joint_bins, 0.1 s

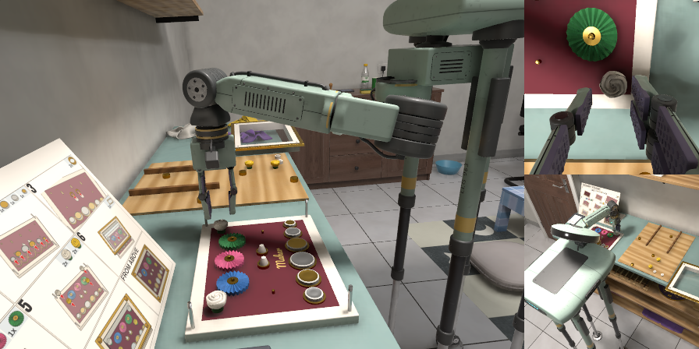R joints -71 99 79 96 -100 -100 63, 705 191 76, 0 0 -100, 100 0 0, 38. Torso joints 571. Base. Camera 661 844 383, -7 -93 -35, -99 10 -5

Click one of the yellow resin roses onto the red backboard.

129 131 124 136 122 127 118 81 128 128 128 128
